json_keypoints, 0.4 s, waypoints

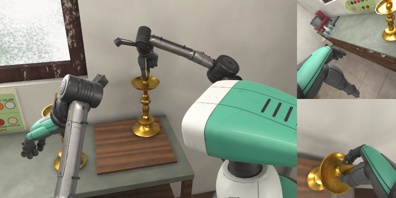R 530 -465 1084, -1 1 -100, 20 -98 -1, 29, tips 14 24 125, 24 67 126, 6 69 125, -10 43 56, -22 41 51. L 520 133 1138, 0 0 -100, -100 0 0, 96, tips 15 12 123, 21 -106 124, 4 -106 125, -13 -107 122, -28 -104 102. Base. Camera 143 514 1568, 31 -81 -50, -94 -35 -1
{"right": {"points": [530.7, -466.2, 1204.1, 524.7, -441.5, 1084.3, 534.6, -489.2, 1083.9], "thumb": [14.2, 24.5, 124.5], "index": [23.8, 67.3, 125.5], "middle": [6.0, 69.0, 125.4], "ring": [-10.0, 42.7, 56.0], "little": [-21.7, 41.5, 50.7]}, "left": {"points": [520.1, 132.5, 1257.9, 462.0, 133.1, 1137.9, 578.0, 133.0, 1137.8], "thumb": [15.1, 12.0, 123.1], "index": [21.1, -105.7, 124.2], "middle": [4.0, -106.2, 125.3], "ring": [-12.5, -106.9, 121.5], "little": [-28.1, -104.4, 102.2]}, "base": [0.0, 0.0, 0.000]}

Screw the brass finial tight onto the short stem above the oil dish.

{"right": {"points": [531.1, -465.2, 1204.2, 509.0, -445.0, 1084.6, 549.0, -484.1, 1083.7], "thumb": [14.9, 20.6, 124.6], "index": [23.5, 71.7, 125.5], "middle": [6.0, 73.0, 125.6], "ring": [-10.1, 42.9, 55.9], "little": [-21.1, 40.7, 51.2]}, "left": {"points": [520.2, 133.0, 1257.5, 462.0, 133.4, 1137.5, 578.0, 133.4, 1137.4]}, "base": [-0.1, 0.0, 0.000]}
